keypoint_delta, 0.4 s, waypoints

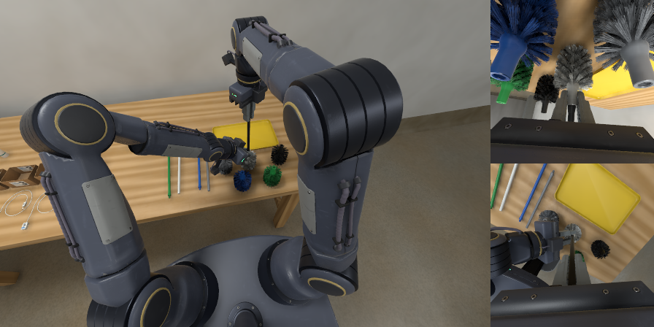R 11 406 455, 0 100 1, 68 0 73, 9. L 10 594 453, 52 72 46, -66 0 75, 15. Camera 1533, 0 83 56, 100 0 0

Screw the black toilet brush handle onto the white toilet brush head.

R500500501485499483514500514 L500500500509500490490500512
